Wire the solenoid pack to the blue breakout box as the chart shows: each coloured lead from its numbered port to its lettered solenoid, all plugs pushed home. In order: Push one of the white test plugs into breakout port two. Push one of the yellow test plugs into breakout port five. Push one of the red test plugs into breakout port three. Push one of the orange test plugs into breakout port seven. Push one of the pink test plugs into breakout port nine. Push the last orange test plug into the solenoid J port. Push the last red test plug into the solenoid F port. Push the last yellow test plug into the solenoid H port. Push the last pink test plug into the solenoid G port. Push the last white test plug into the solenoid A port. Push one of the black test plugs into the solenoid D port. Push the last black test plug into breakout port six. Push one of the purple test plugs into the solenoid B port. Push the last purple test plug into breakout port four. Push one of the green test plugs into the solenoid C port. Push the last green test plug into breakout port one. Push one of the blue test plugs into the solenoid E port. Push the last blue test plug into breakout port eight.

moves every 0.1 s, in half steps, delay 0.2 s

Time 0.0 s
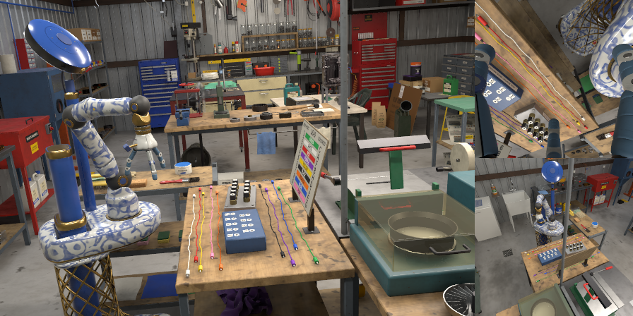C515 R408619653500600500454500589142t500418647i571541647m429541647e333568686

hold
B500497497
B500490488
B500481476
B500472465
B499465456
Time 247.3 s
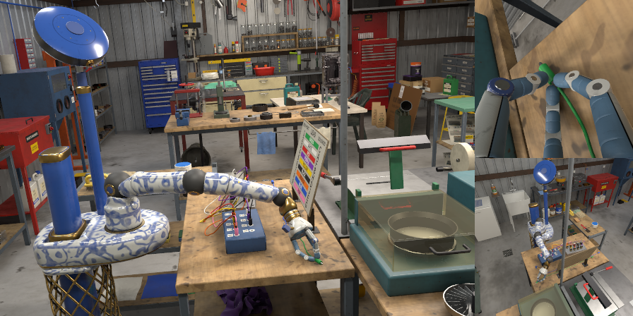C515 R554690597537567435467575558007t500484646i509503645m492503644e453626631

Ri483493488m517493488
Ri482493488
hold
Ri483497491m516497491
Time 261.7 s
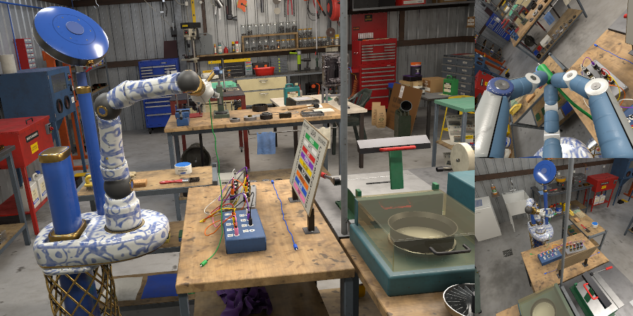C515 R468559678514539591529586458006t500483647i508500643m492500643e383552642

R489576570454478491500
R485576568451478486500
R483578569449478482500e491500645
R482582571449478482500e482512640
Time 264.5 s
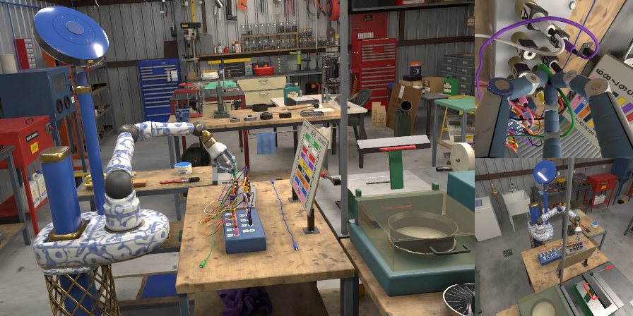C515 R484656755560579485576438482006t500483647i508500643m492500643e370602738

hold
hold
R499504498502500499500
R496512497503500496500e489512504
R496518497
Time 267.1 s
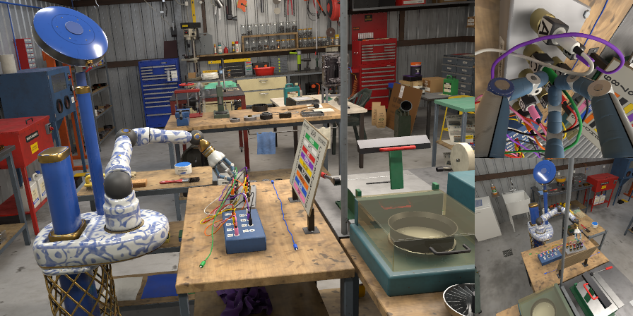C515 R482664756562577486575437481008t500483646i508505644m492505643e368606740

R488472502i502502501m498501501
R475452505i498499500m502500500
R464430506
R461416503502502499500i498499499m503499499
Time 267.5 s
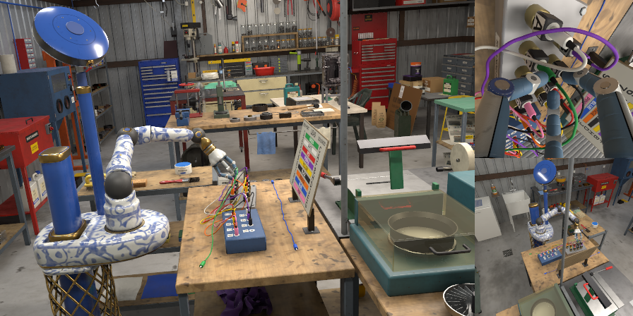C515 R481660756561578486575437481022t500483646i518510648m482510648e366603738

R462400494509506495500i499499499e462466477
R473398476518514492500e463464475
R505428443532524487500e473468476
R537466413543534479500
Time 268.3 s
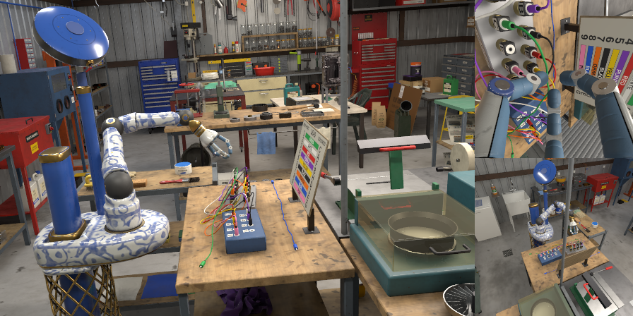C515 R482633737574567495551439439018t500483646i515508646m485509647e356591730

R545500400534542458500
R540496398534544458500
R530492397532544459500
R522488399532544459500
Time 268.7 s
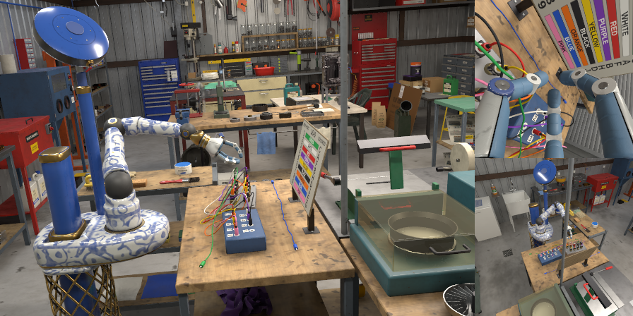C515 R493632714587546485511452413018t500483646i515508646m485509647e360592732

R511484396532544459500
R502482392534544458500e530506509
R488478392535544460500e526482493
R476472394536544462500e519474485
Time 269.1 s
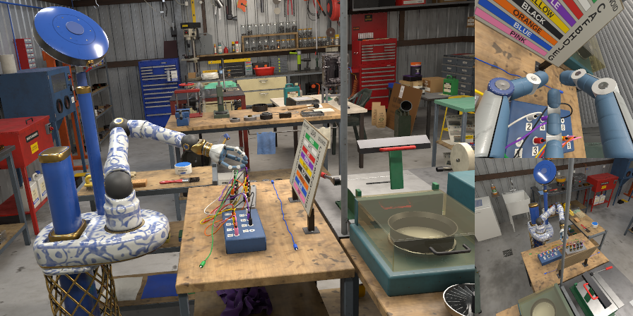C515 R497628691590526465470479407018t500483646i515508646m485509647e366592733

R461472392536544462500e510484490
R451472395536544462500e508482489
R445478400537544464500
R443486406537544464500
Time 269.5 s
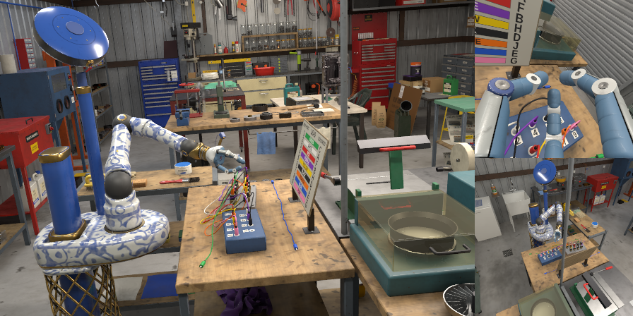C515 R491621667581514443441517421018t500483646i515508646m485509647e368587730

R443494413537546464500
R447506424535546465500
R452518433535548465500
R458528441533548465500
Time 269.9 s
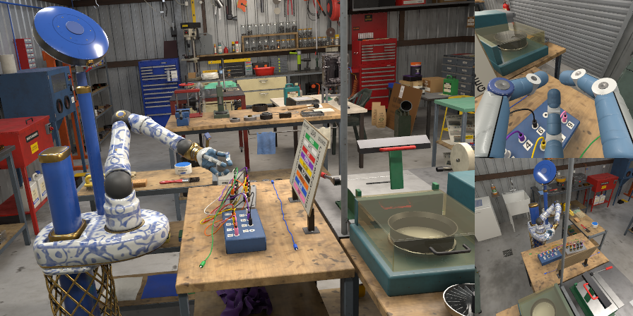C515 R478619646562514423430554453018t500483646i515508646m485509647e371581726

R465538449534548467500
R470548457534550467500
R475556463534552467500
R479564466533550468500
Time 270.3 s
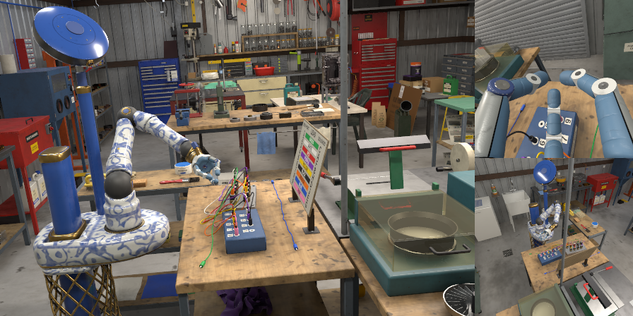C515 R468626633537523410439579495018t500483646i515508646m485509647e381578723

R482572467533550468500
R483580468534550470500e580502474
R484592468535550469500e583504468
R488600466534548470500e588506461
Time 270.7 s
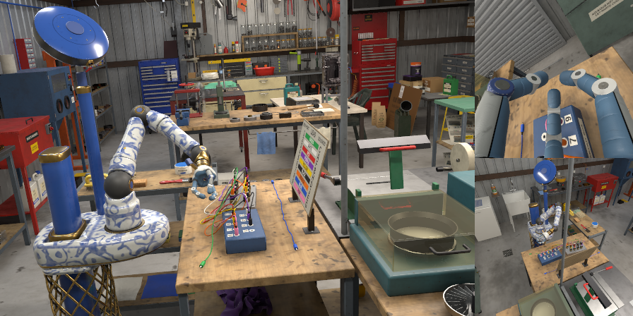C515 R463642626510540409466587535018t500483646i515508646m485509647e398579719

R490604465529542475500e589512458
R491604466527536478500e583518456
R491592471521526484500
R492576473513516491500
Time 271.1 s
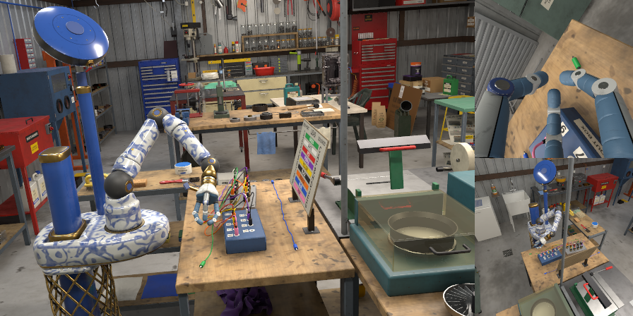C515 R460666618490559420500580560018t500483646i515508646m485509647e418583712

R494558476508508493500
R497540481
R497522490
hold
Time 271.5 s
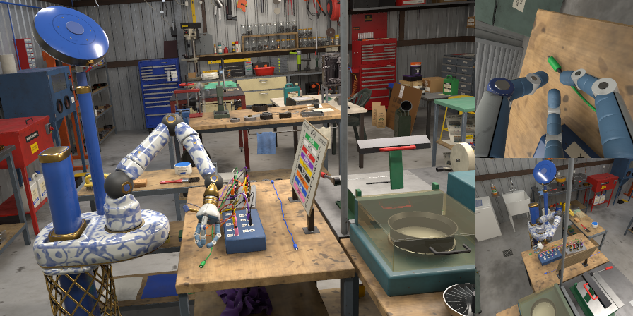C515 R458682613485566426513575565018t500483646i515508646m485509647e428589707

hold
hold
R499502494
R499506487
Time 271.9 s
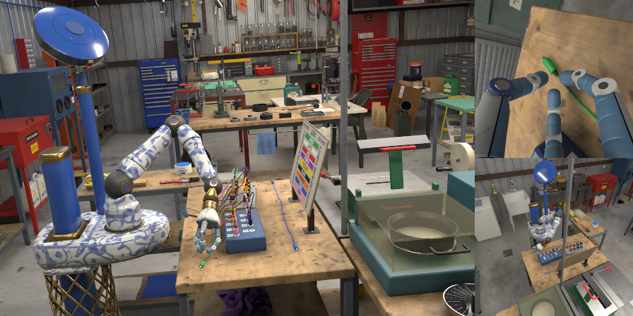C515 R458684612486567427513575565018t500483646i515508646m485509647e428589707

R499510482
R498512480
R497516479
R500518479502498499500
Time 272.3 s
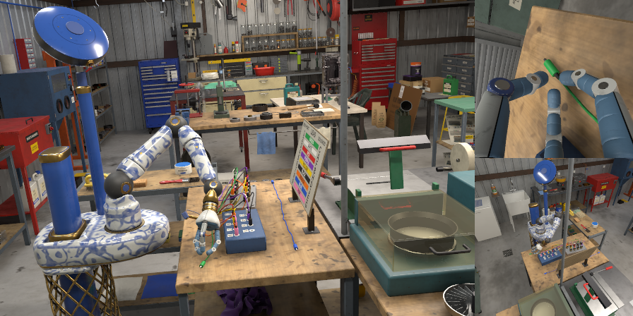C515 R458685609486567427513575565018t500483646i515508646m485509647e430590705

R500518484
R499518489
R498516496
R499512498
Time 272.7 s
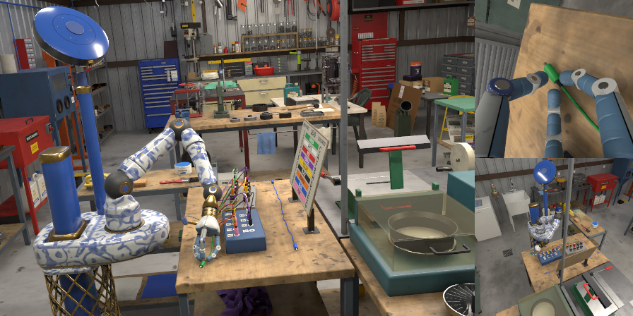C515 R457689605486567427513574566018t500483646i515508646m485509647e435593702

Rm499503501
Ri500504501
Ri501506502m499506502
Rm499507502
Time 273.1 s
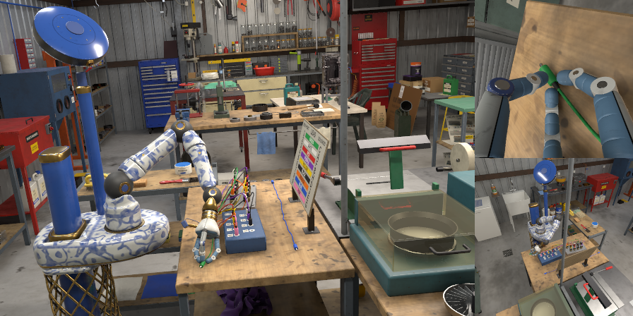C515 R457691605487567427513574566015t500484646i514505645m486505645e435594702

Ri489498499m512497497
Ri482494490m518494490
Ri484494490
Ri489498493m511497493
Ri490501495m511499494
Ri490502496m510499495
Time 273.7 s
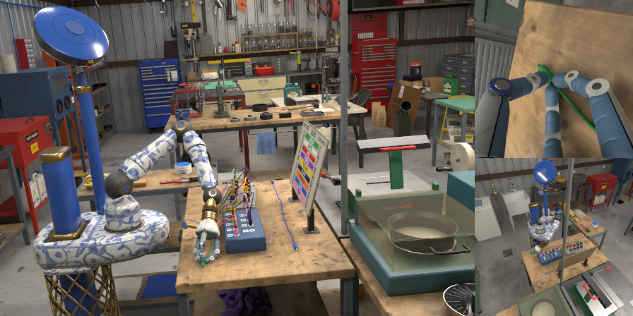C515 R457691604487567427513574566007t500483646i509501643m492502643e436594702

hold
hold
R500500500
hold
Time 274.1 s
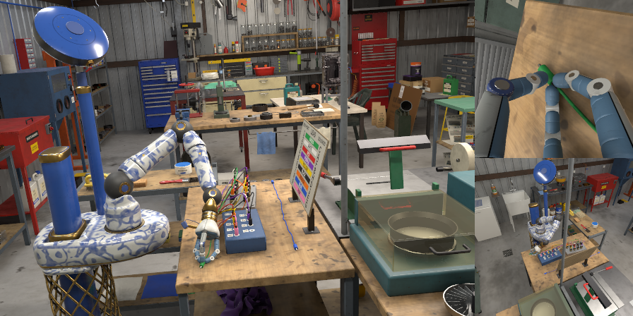C515 R457691604487567427513574566007t500483646i509502643m492502643e436594702

hold
Ri483494489m517494489
hold
hold
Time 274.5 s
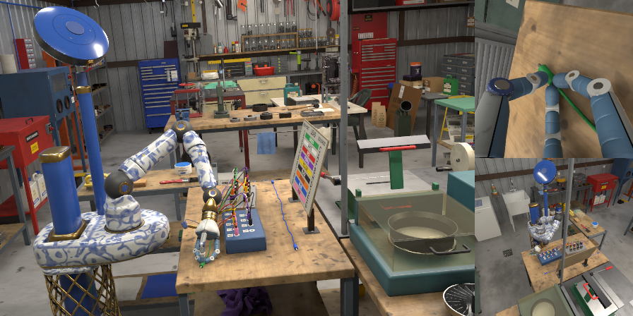C515 R457691604487567427513574566007t500483646i509502643m492502643e436594702

Ri482496489
hold
hold
hold
hold
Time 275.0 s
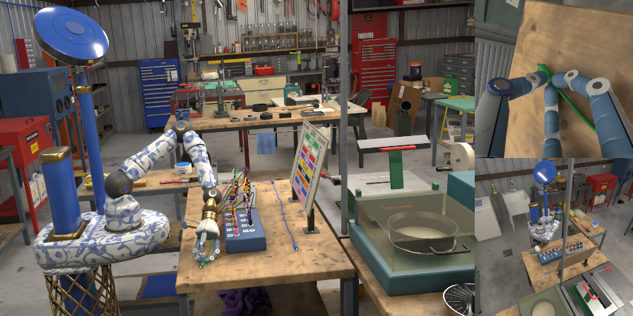C515 R457691604487567427513574566007t500482647i509501643m492501643e436594702

hold
R500472500
R501442502501502497500
R502420508501504490500
R504404511502508483500e438436504
R507390521503514473500e420428503
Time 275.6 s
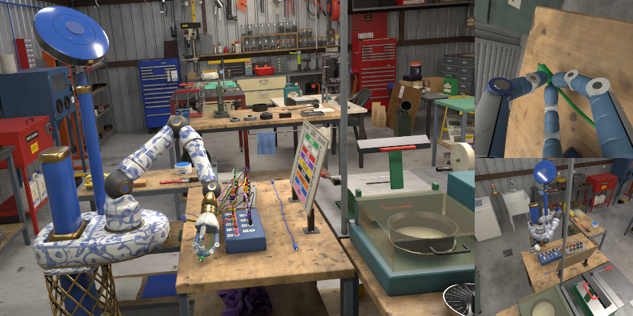C515 R457683605487568428515573566007t500482647i509500643m492501643e432589702

R511384533506520462500e404426500
R514388542510528451500
R518394554513532445500
R520408565515534444500
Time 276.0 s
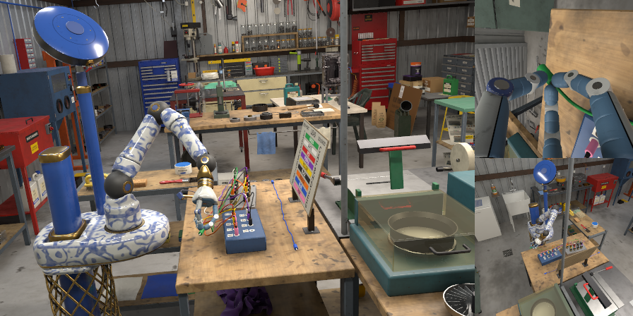C515 R460656613499574433545560566007t500482647i509500643m492501643e408569701

R519420572517536445500
R522434581520538445500e428500531
R523444590523538446500e435512540
R522458598526538447500e439520543
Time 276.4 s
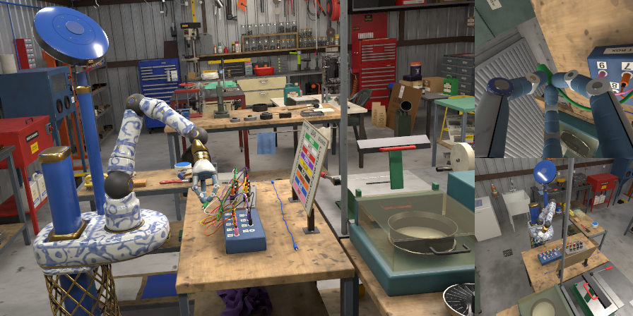C515 R465638629516580442580524555007t500482647i509500643m492500643e389564705

R518470600528538448500e442526544
R514484600532538450500e446530543
R513496598535538451500
R509506591536536453500
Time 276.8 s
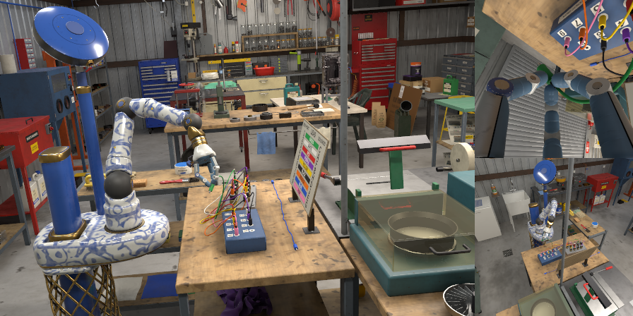C515 R469631651533582453593480530007t500482647i509500643m492501643e376570715

R506516586538536454500
R505530579539536455500
R508544573540532457500
R514566563536526466500
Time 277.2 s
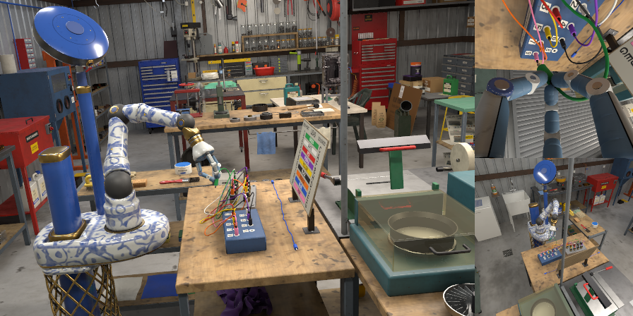C515 R471634670550579464583445495007t500482647i509500643m492501643e365578723

R520584548529520475500
R524584528516512484500e523504505
R525574512e541496500
R526562506e548488496
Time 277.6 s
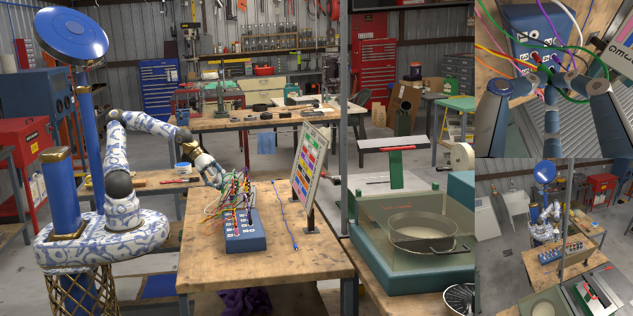C515 R476651680560575471569434470007t500482647i509500643m492500643e365582726

R525548504502498499500e546488493
R520536503
R515526498
R510516492
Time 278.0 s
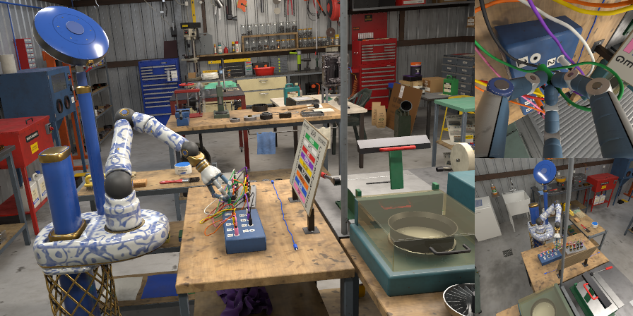C515 R481662681560575472568433470007t500482647i509500643m492500643e375580725

R506508490
R502502487
R502500487
hold
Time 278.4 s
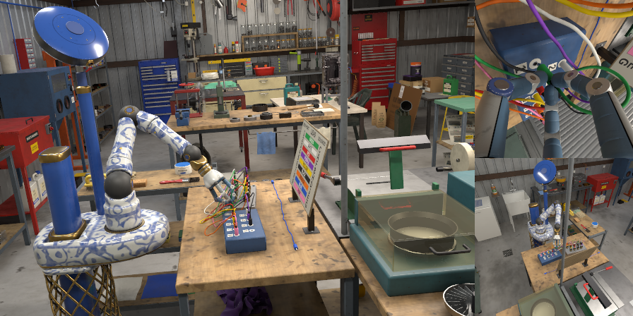C515 R482665679560575472568433470007t500482647i509500643m492500643e379577723

R501500497
hold
hold
R500504496
R502508495
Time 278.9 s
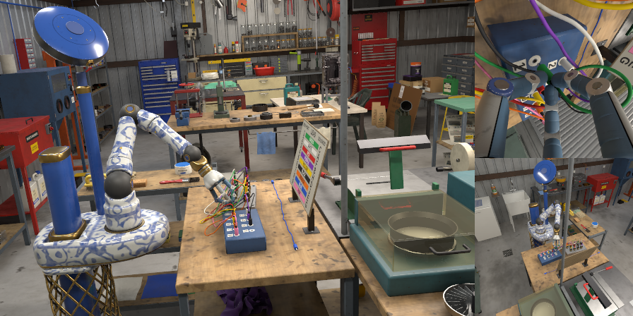C515 R482665678560575472568433470007t500482647i509500643m492500643e380576721

R501508497503500501500
R499506498
R499506498
R500508500
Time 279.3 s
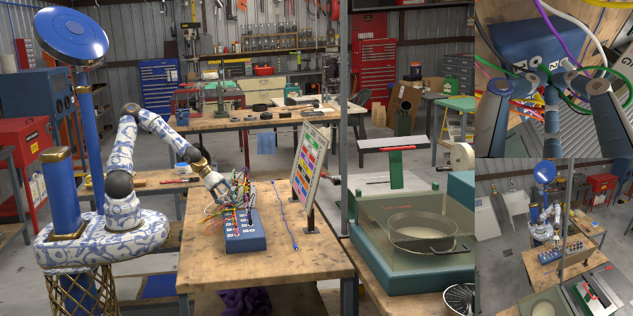C515 R483666677560575473568434469007t500482647i509500643m492500643e382574719

R500508500
R500508500
hold
hold
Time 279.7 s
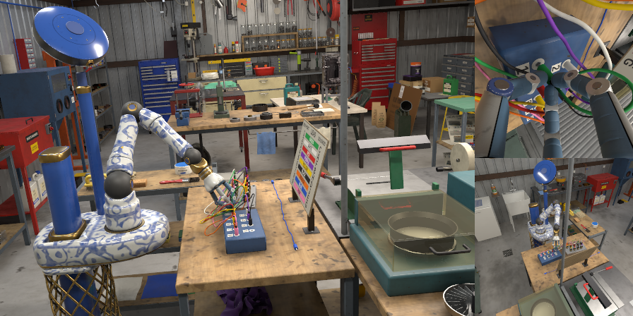C515 R483668677560575473568434469007t500482647i509500643m492501643e383573718

hold
R498508501
R498514501
R499518503
R499520503i482495489m517494489
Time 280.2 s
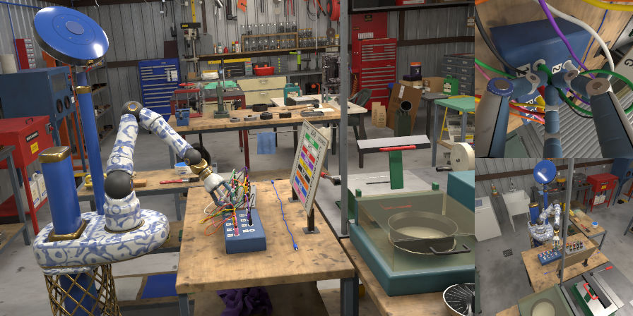C515 R482669677560575473568434469007t500483647i509501643m492501643e384572716

R499522503
R497518504501498502500
hold
R501514502
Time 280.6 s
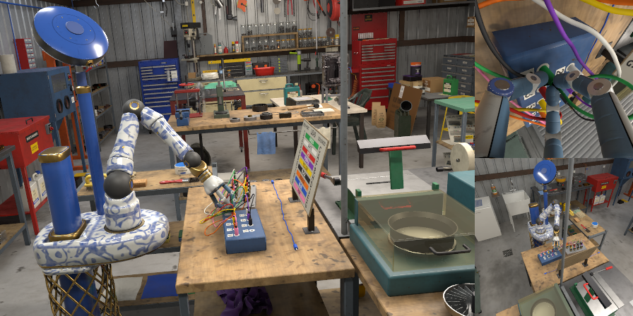C515 R482671677561574472568433469008t500483646i509504643m492504643e387569712

hold
hold
R504500500i503502502m497502502
R506488499i508504504m492504504
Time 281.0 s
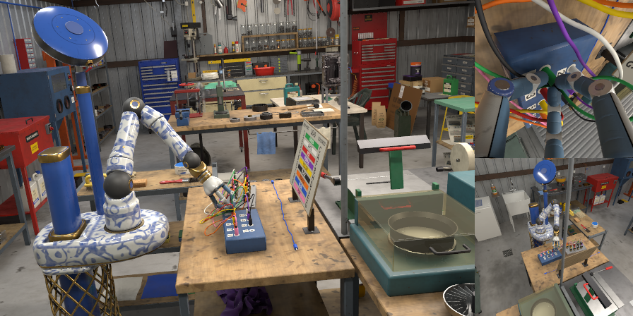C515 R482671677561574473568433470009t500483646i509505643m491505643e387568711

R506488499i509506504m491506504e484528536
R502488499i507505503m492506503e485520527
R489476504i501501500m498501500e464522529
R477456508498500501500m501499500e438530537
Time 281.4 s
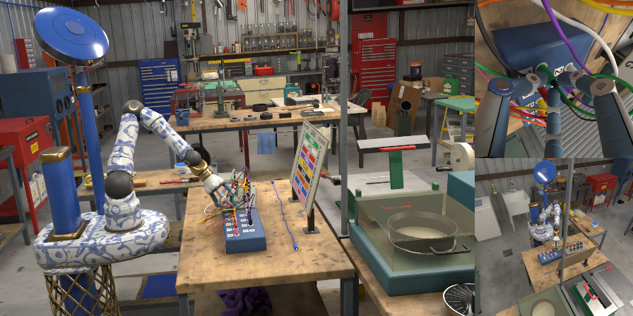C515 R483669677560575473569434470019t500483647i516509647m485509647e384573718

R467434511496500502500
R464418509496500505500m502499500
R468400495489494513500i499499500
R479392475478488522500
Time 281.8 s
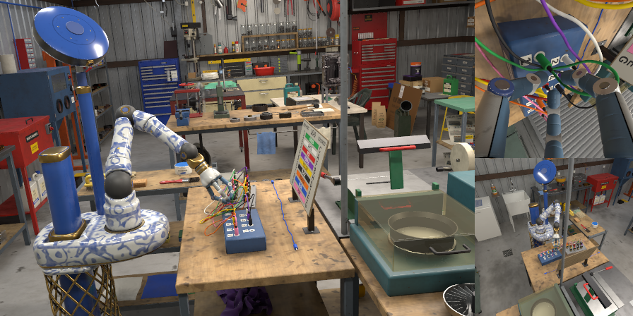C515 R477657679560575473570434471019t500483646i516509647m484509647e368580725

R502412451467482532500
R522438433460478540500
R535460423458476544500
R542476422459476546500e600494491
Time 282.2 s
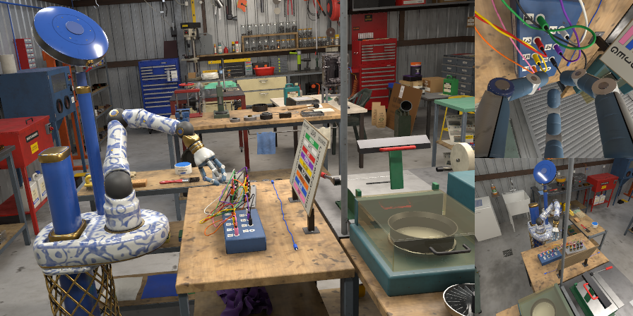C515 R474637673549580465583445491018t500483646i515508647m485508647e371579724

R544494430461474545500
R542508440461472545500
R538522454465472544500
R538532470469470547500
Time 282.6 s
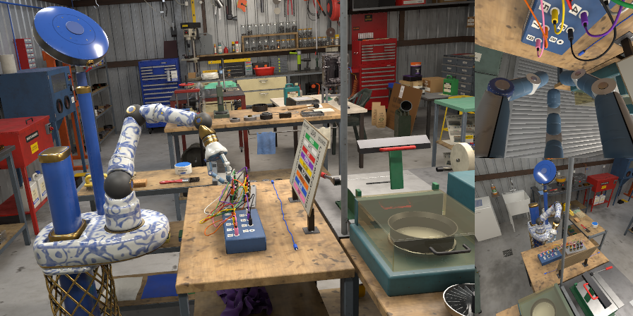C515 R483634656529580447596479521018t500483646i515508647m485508647e393578721

R542532481472468548500
R550524486473466547500e568536495
R560514476473464547500e571538488
R570506466474464544500e574534477
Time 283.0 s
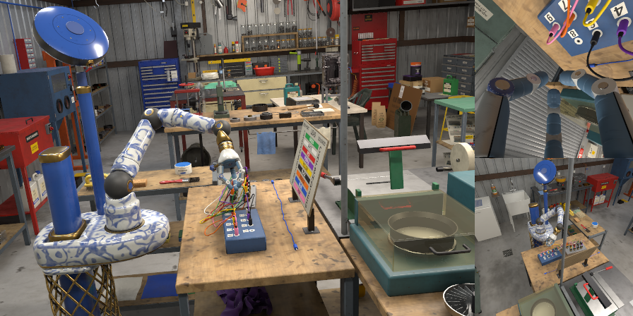C515 R491640649514573434588522543018t500483646i515508647m485508647e409585719

R578504459476462543500e573532471
R584508463479458544500e570534466
R587526472483456544500
R589544483487454543500
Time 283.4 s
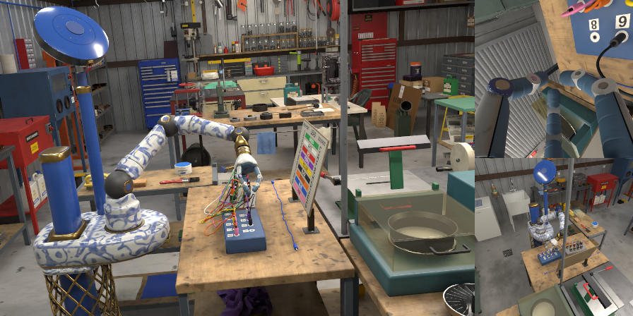C515 R507642642510564423559558556018t500483646i515508647m485508647e426593713

R587566496494454542500
R583584502500456541500
R574598498503464535500
R560606492506472527500
